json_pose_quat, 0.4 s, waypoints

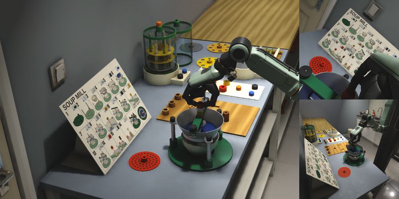R 546 132 200, 5 0 -100, 96 26 5, 9, tips 22 36 129, 24 74 131, 8 54 76, -14 52 68. Base. Camera -66 1457 1059, 46 -74 -49, -87 -50 -6
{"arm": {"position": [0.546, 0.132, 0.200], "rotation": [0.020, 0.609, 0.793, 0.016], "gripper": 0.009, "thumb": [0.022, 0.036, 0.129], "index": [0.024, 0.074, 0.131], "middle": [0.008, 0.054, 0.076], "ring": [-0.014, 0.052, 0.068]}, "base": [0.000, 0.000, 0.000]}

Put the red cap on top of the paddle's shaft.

{"arm": {"position": [0.546, 0.132, 0.203], "gripper": 0.010, "thumb": [0.023, 0.035, 0.129], "index": [0.024, 0.075, 0.131], "middle": [0.008, 0.053, 0.076]}}
